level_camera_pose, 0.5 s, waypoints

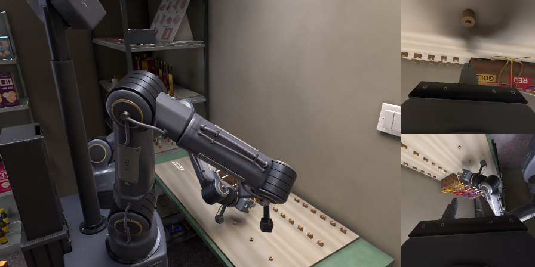R 139 440 659, -2 62 79, -100 1 -3, 50. L 186 663 905, 67 57 47, -57 0 82, 0. Base. Camera 1522, -1 37 93, 100 2 0
R535610415498562579400501497050 L547666476567557547443500582000 B500500500

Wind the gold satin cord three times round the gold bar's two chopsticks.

L531667498567558547443500582000
